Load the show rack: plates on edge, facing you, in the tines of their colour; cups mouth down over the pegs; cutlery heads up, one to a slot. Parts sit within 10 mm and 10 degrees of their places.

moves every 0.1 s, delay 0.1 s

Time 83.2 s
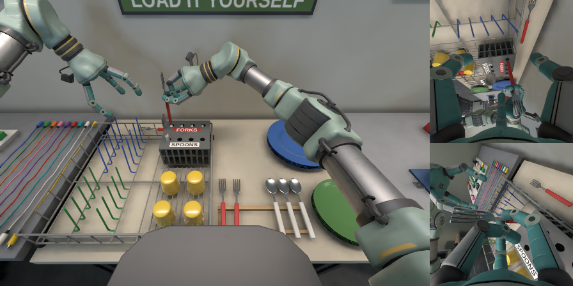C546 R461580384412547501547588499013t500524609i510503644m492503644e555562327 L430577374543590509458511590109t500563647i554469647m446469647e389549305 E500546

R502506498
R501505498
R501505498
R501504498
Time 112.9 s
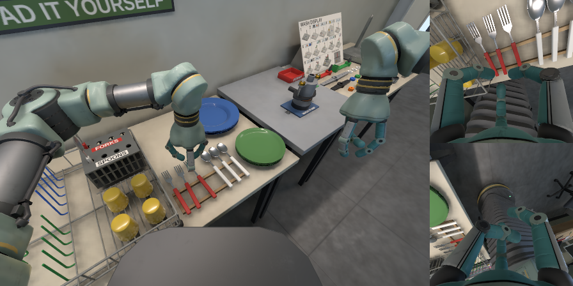C546 R590589333500594466501466406029t500526611i518510647m482511646e626532289 L482607337494600494572509569026t500521632i518489633m482489633e420555323 E500546

Rt500500499 B519485573
B520485576
B520485578
Rt500500501 B520485577
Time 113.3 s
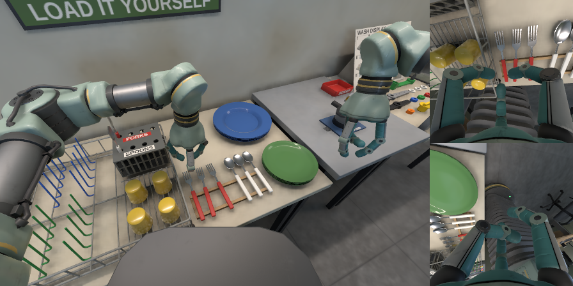C546 R590589333500594466501466406029t500526611i518510647m482511646e625532292 L482607337494600494572509569026t500521632i518489633m482489633e418555322 E500546

B519485575
B518486570
B516487564
Rt500500499 B514488556
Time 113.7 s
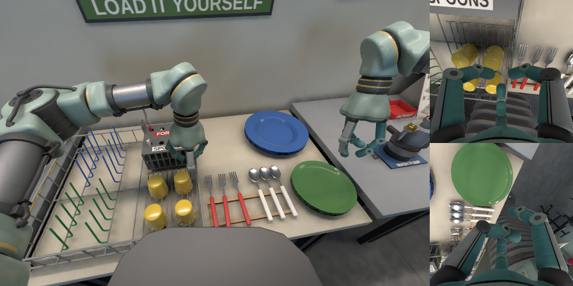C546 R590589333501594466501466406029t500526612i518510647m482511646e626532288 L482607337494600494572509569026t500521632i518489633m482489633e419555323 E500546

B512490546
B509493535
B506495524
B503498512
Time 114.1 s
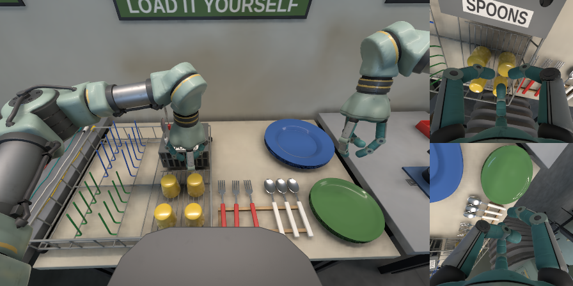C546 R590589333501594466501466406029t500526611i518510647m482511646e626532290 L482607336494600494572509569026t500521632i518489633m482489633e418555322 E500546

hold
hold
hold
Rt500500499
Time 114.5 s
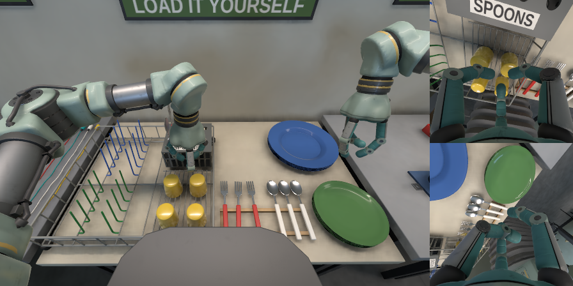C546 R590589333501594466501466406029t500526611i518510647m482511646e626532292 L482606337494600494572509569026t500521632i518489633m482489633e418555322 E500546

Rt500499500
Rt500500501
Rt500500501
hold
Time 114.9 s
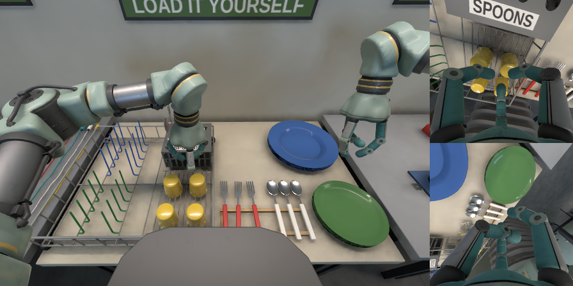C546 R590589333501594466501466406029t500525611i518510647m482511646e626532292 L482607337494600494572509569026t500521632i518489633m482489633e418555322 E500546

hold
Rt500500499
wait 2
Rt500500501
R495500498 L497491500500498499500t500506500i506497500m495498500
R482506494 L493468503500494498500t500512502i513493504m488493504
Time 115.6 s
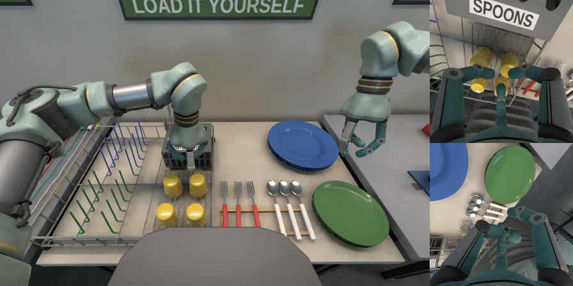C546 R590589333501594466501466406029t500526610i518510647m482511646e626532292 L482607337494600494572509569026t500521632i518489633m482489633e418555322 E500546

R467515491498499498500 L484446509500486495500t500514508i519489513m481490513
R454528488496496495500t500500499 L470438519500476491500t500525513i518489511m481489511
R447539487494495493500 L456443528500468486500t500526511i523487508m477487508
R443545487493495493500 L446455535500462484500t500523505i518490503m482489503
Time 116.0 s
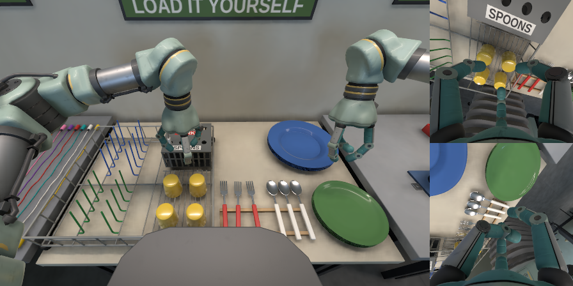C546 R583593331503593464501464407029t500526611i518510647m482511646e623534296 L478594340499600494563506578066t500540641i536479644m464479644e413548320 E500546

R443548486494498497500t500500501 L441467538500460483500t500513501m488493501
R444548486495502503500 L440477540499459483500e460514477
R448550485497505507500 L440484541497459483500
R452552486498505507500 L440490542494459484500
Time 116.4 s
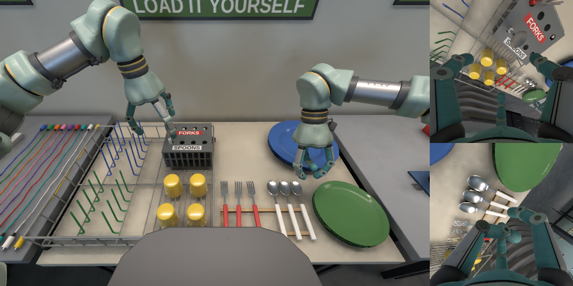C546 R565608327509590458503457410029t500526611i518510647m482511646e614544307 L462581352520598497524498597108t500562647i553469647m446469647e398547312 E500546

R460549488498503505500t500500499 L438495544492459485500
R473534492 L435499546492459486500
L439502542493462488500
R495505498t500500501 L457502528496474492500
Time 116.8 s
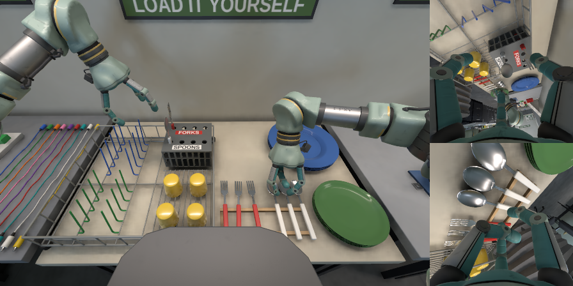C546 R551624323502589455502455411029t500526611i518510647m482511646e608558312 L442579366537593503479505598109t500563646i554469647m446469646e391551307 E500546

Rt500500501 L478500514
L494499504500495499500
hold
Rt500500499 L501499499
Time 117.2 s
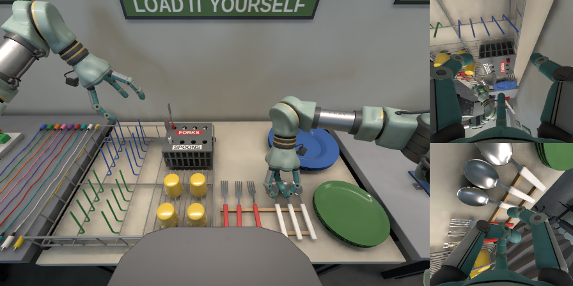C546 R550625323501589455502455411029t500526611i518510647m482511646e608559312 L431579374542590508458511590109t500563646i554469647m446469646e389552305 E500546

hold
hold
Rt500500501
hold
hold
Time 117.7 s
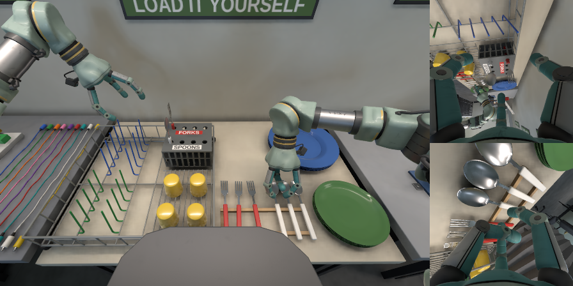C546 R550625323501589455502455411029t500526611i518510647m482511646e608559312 L431579374542590509458511590109t500563646i554469647m446469647e389552305 E500546

hold
Rt500500499 L501498498
L502498498
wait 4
R501510499
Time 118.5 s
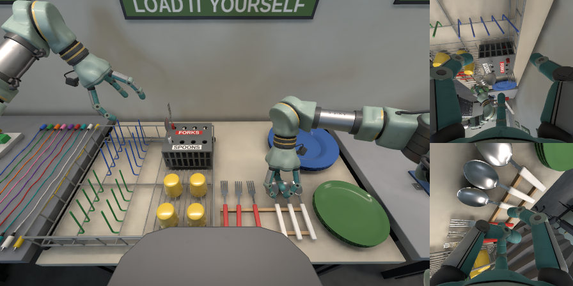C546 R550625323501589455502455411029t500526611i518510647m482511646e608559312 L432579374542590509458511590109t500563646i554469647m446469646e389552305 E500546

R502520499500500501500
R502528499t500500499
R501528499t500499500
R500523499t500500501
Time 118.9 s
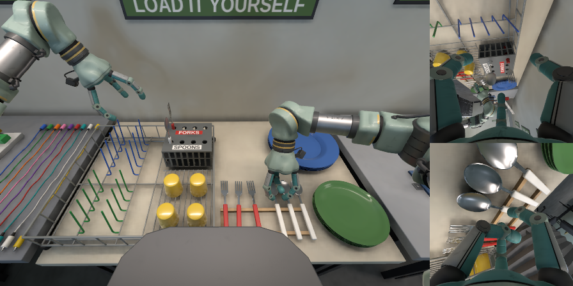C546 R551630323501589455502455411029t500526610i518510647m482511646e608562312 L432579374542590509458511590109t500563646i554469647m446469646e389552305 E500546

R500517499t500500501
R501510499
hold
Rt500500499
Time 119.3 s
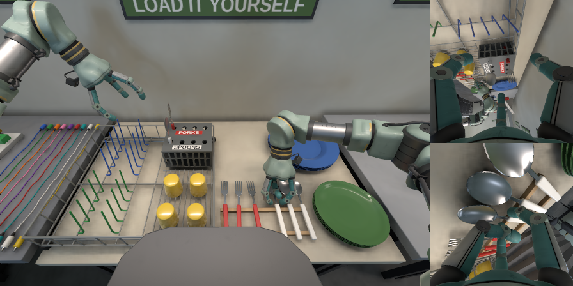C546 R550637323501589455502455411029t500525611i518510647m482511646e607566311 L432579374542590509458511590109t500563646i554469647m446469646e389552305 E500546

hold
R500499499
Rt500500501
Ri494497498m504497500
Rm506497499
Ri494497498m506497498
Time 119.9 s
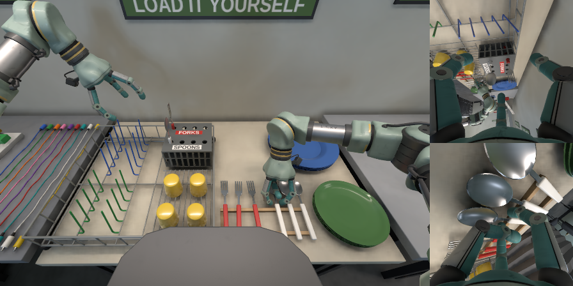C546 R551638323501589455502455411029t500526611i518510647m482511646e607566311 L432579374542590509458511590109t500563646i554469647m446469647e389552305 E500546

Rt500500499i494497498m506496498
Ri495497499m506496498
Ri495497498m506497498
Rt500500501i494497498m506497498
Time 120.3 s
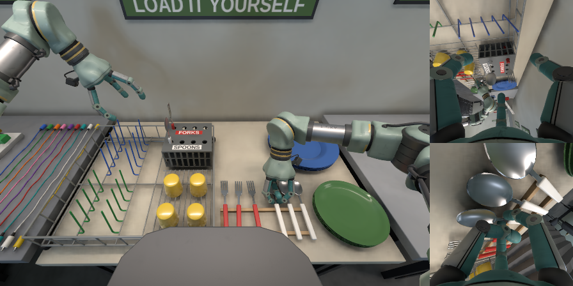C546 R551637323501589455502455411017t500526610i510506644m489506645e607566311 L432579374542590509458511590109t500563646i554469647m446469646e389552305 E500546

Ri494497497m506497497
hold
Rt500499500i495499498m506499498
Rm506500498
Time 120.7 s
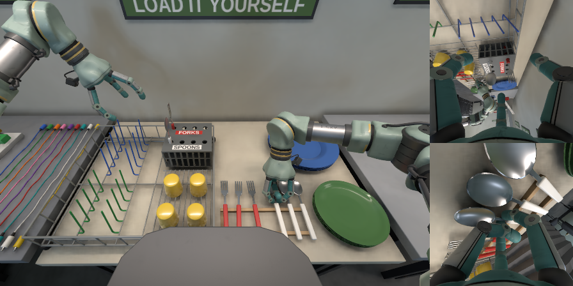C546 R550637323501589455502455411014t500526611i509503644m491503644e607566311 L432579374542590509458511590109t500563646i554469647m446469646e389552305 E500546

hold
hold
hold
R501494499501500501500
R501487500502499502500
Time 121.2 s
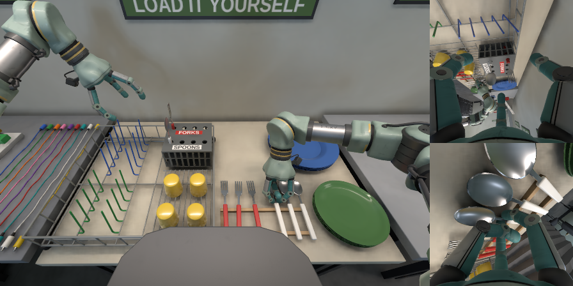C546 R550637323501589455502455411014t500525611i509504644m491504644e607566311 L432579374542590509458511590109t500563646i554469647m446469646e389552305 E500546

R500474503505496504500
R499461507509492505500
R497446513514487508500
R494436518519483510500
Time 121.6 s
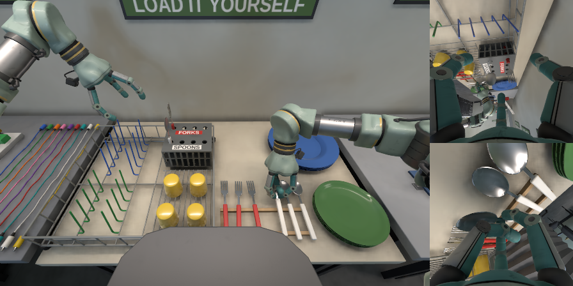C546 R550629324499592461509461408013t500524611i509504644m491504644e609562311 L432579374542590509458511590109t500563646i554469647m446469646e389552305 E500546

R488431523524479511500
R482431526527476512500
R474435528529473512500
R468440529530472512500 L501499499
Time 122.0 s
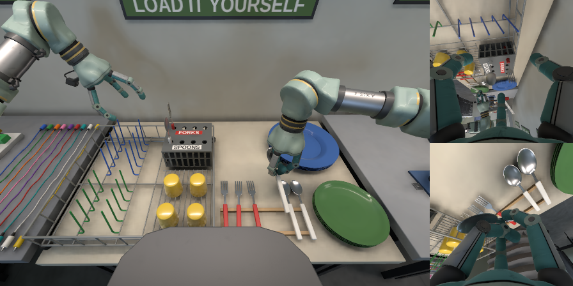C546 R546608333493599485534488407014t500525611i509504644m491504644e612550309 L432579374542590509458511590109t500563646i554469647m446469647e389552305 E500546

R460447530529470513500
R455453531527470514500
R449460532523469517500
R444466532520469521500
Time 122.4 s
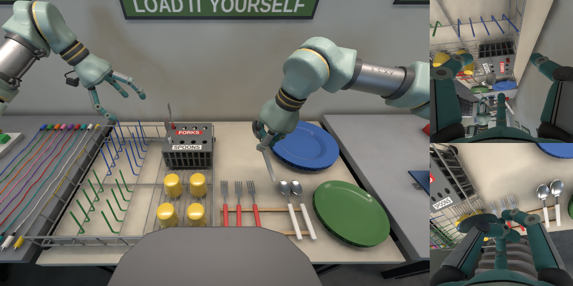C546 R535593343481598509559519421014t500525611i509504644m491504644e610542310 L432579374542590509458511590109t500563646i554469647m446469646e389552305 E500546

R440472532517469525500
R437477532515470528500
R435482533514471530500
R432486533513473531500
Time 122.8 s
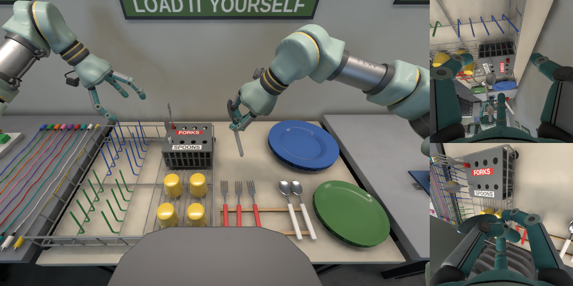C546 R512582355449584516572553455014t500525611i509504644m491504645e605547314 L432579374542590509458511590109t500563646i554469647m446469646e389552305 E500546

R430491533512475531500
R429495532512477529500
R434500530512480526500
R442503526512483522500
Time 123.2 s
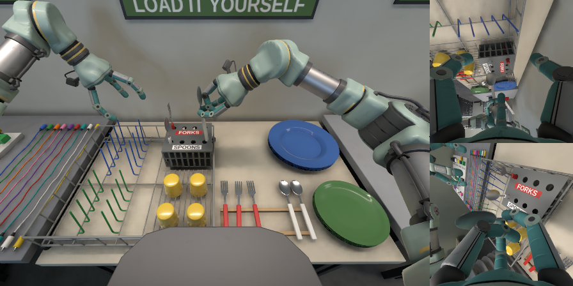C546 R488579365421561507559579483014t500525611i509504644m491504645e592560320 L432579374542590509458511590109t500563646i554469647m446469646e389552305 E500546

R456504519510488516500
R470504512507492511500
R484502505
hold
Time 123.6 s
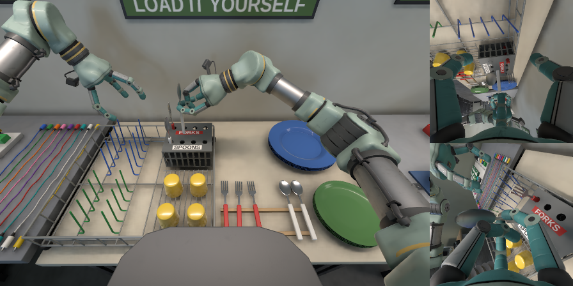C546 R474580371411546500546589499014t500524611i509504644m491504645e577570324 L432579374542590509458511590109t500563646i554469647m446469647e390552305 E500546

hold
hold
hold
hold
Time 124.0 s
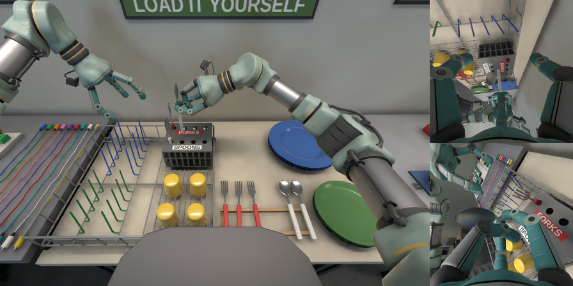C546 R473580372410545500545590500014t500525611i509504644m491504645e575571324 L432579374542590509458511590109t500563646i554469647m446469646e389552305 E500546

hold
hold
R502498498
hold
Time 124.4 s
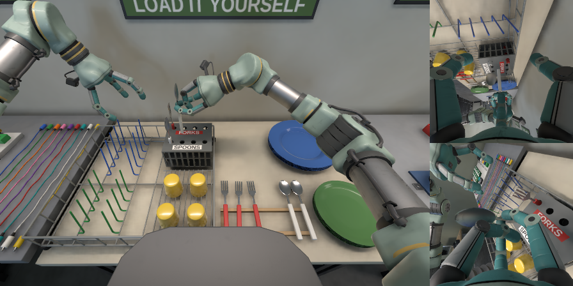C546 R473580372411545500545589500014t500525611i509504644m491504645e575571324 L432579374542590509458511590109t500563646i554469647m446469646e389552305 E500546

hold
hold
R502499495
R502501491
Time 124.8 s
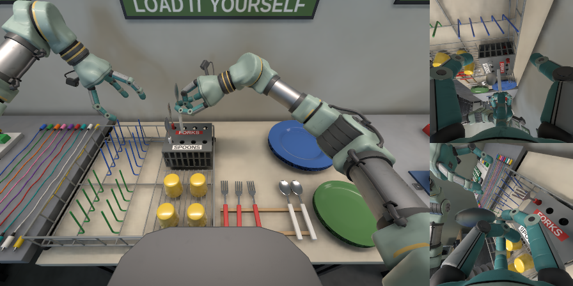C546 R473580372411545500545589500014t500525611i509504644m491504645e575571324 L432579374542590509458511590109t500563646i554469647m446469647e389552305 E500546

R502503485
R502505481
R503505482
R502505484
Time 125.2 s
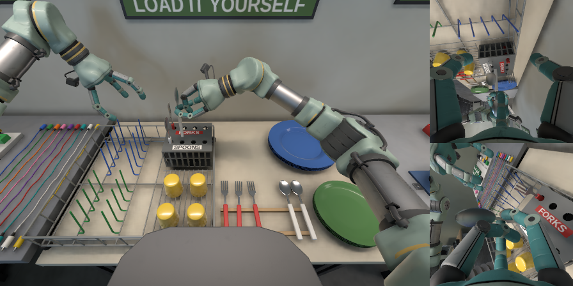C546 R473582367411545500545589500014t500525611i509504644m491504645e578572323 L432579374542590509458511590109t500563646i554469647m446469646e389552305 E500546

R502505490
R501505494
R501504497
R501504498
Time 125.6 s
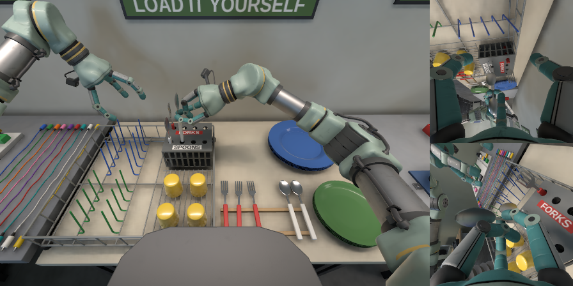C546 R474584365411545500545589500014t500524611i509504644m491504645e580575322 L432579374542590509458511590109t500563646i554469647m446469646e389552305 E500546

R501504498
R501504498
R501503499
R501501499
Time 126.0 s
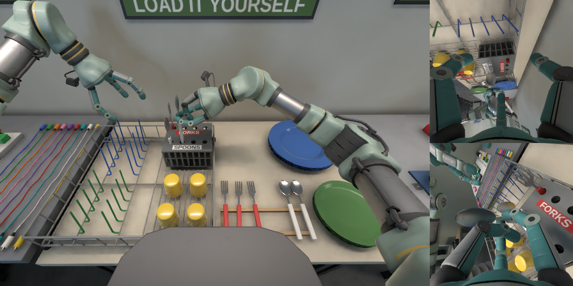C546 R474586364411545500545589500014t500525611i509504644m491504645e580576322 L432579374542590509458511590109t500563646i554469647m446469646e389552305 E500546

hold
hold
R501506498
R500515499500500499500
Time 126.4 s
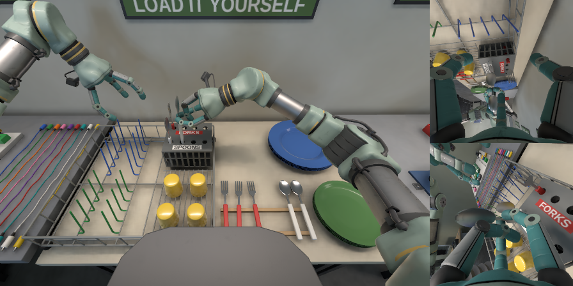C546 R474586364411545500545589500014t500525611i509504644m491504645e580576321 L432579374542590509458511590109t500563646i554469647m446469647e389552305 E500546

R499526500500500498500
R498534500500500497500
R498537500
R499536499500500498500
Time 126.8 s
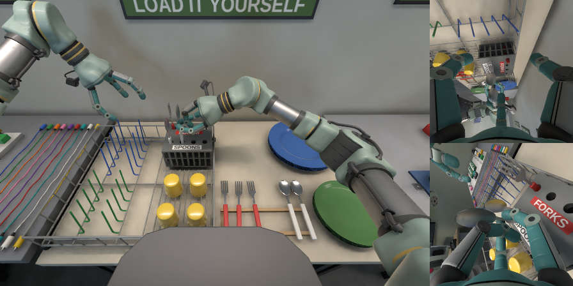C546 R473595365411546500546589500013t500525611i509503644m491503644e579579321 L432579374542590509458511590109t500563646i554469647m446469647e389552305 E500546

R501532499t500500498m505504499
R501530500i497506501m504507501 L501499500
R501526501t500500498i498510503
Rt500500497
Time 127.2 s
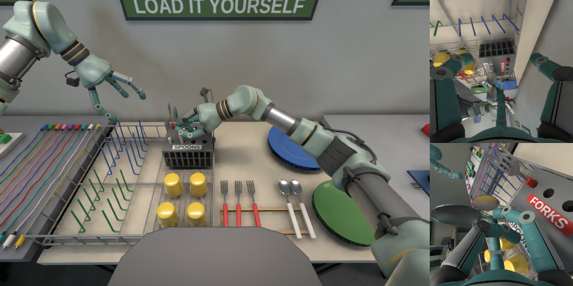C546 R472600366411546500546589501022t500525609i507486637m489487639e578583321 L432579374542590509458511590109t500563646i554469647m446469646e389552307 E500546

Rt500500498
Rt500501500
hold
hold
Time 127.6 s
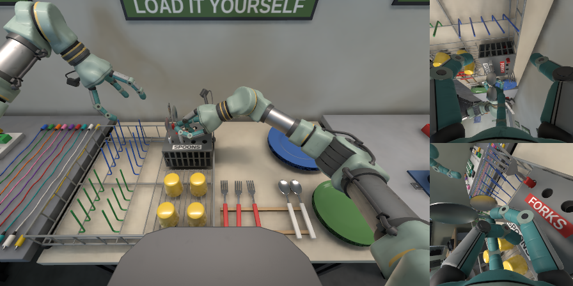C546 R472600366411546500546589501026t500525608i507483636m489484638e577584321 L432579375542590509458511590109t500563646i554469647m446469646e390552307 E500546

R502509500
R502501500
R501494500
R501488500
R501483499
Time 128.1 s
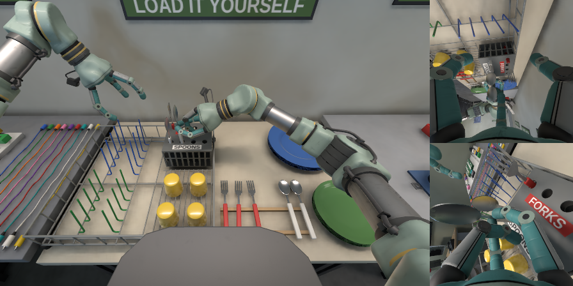C546 R473599366411546500546589501023t500526608i507486638m490487639e578582321 L432579375542590509458511590109t500563646i554469647m446469646e390552307 E500546

R501481498t500499499i497509502m505510501
R501484498t500499500i495503499m506505499
R501488497m506500498
Ri495500498m506501498
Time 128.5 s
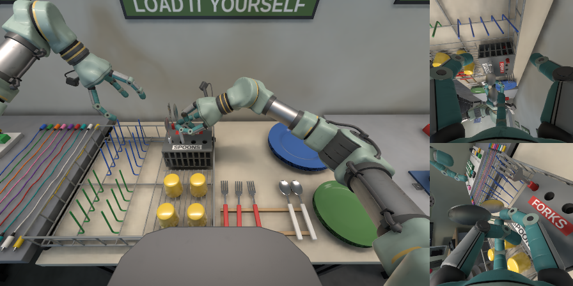C546 R473594365412548500548588500013t500525608i509500644m491501644e578579321 L432579374542590509458511590109t500563646i554469647m446469646e390552305 E500546

Rt500500499i495502499m505503499
R501498499i496503499m505504499
hold
hold
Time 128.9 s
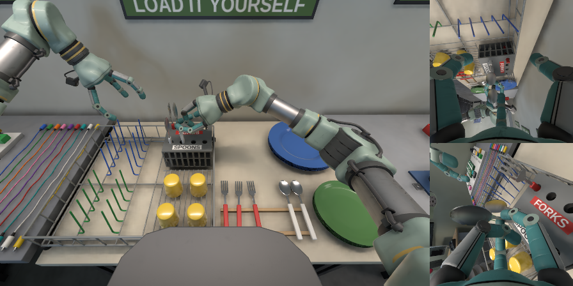C546 R473593365412548500548588500013t500525607i509502644m491503645e579578321 L432579374542590509458511590109t500563646i554469647m446469646e389552305 E500546

hold
R501499499499500503500
R502499499499500506500
R502500500
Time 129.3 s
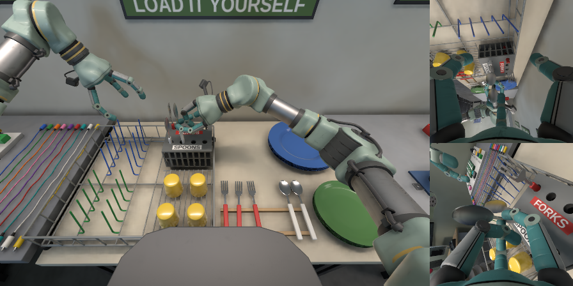C546 R473593365412547500547588500014t500525607i510504645m491504645e579578321 L432579374542590509458511590109t500563646i554469647m446469646e389552305 E500546

R502501499
R501503499
R501504499
R501505499
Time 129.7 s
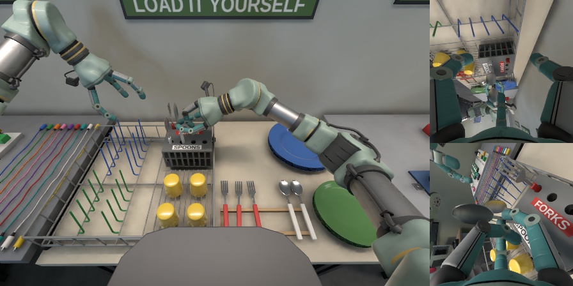C546 R473594365410543499543590499014t500525607i510504645m491504645e579581320 L432579374542590509458511590109t500563646i554469647m446469646e389552305 E500546

R501505498
R501506498
R501506498
R501506499499500500500
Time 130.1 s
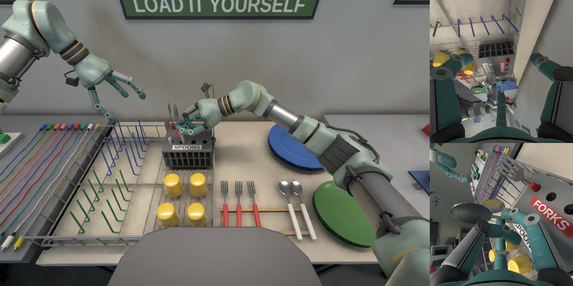C546 R473595365410543499543590499013t500525607i510502644m491502644e579582320 L432579374542590509458511590109t500563646i554469647m446469646e389552305 E500546

hold
hold
Rt500500501
Ri496504500m503505500
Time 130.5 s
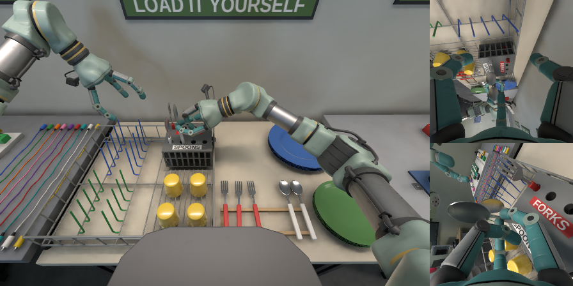C546 R473596365410543499543590499013t500525607i510499643m491500644e578583320 L432579374542590509458511590109t500563646i554469647m446469647e390552306 E500546

Rt500500498
R501501499t500499499
R501498498t500499499
R501495498
R501494498
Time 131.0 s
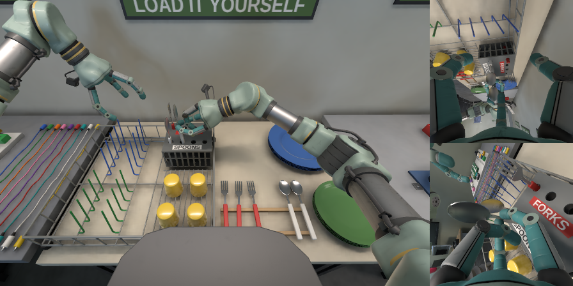C546 R473596365410543499543590499012t500524606i509500644m491500644e578582320 L432579374542590509458511590109t500563646i554469647m446469646e390552306 E500546

R503494499
R506495498t500501500i497502499
R508497498t500501501i497503500
R508497498i497504500
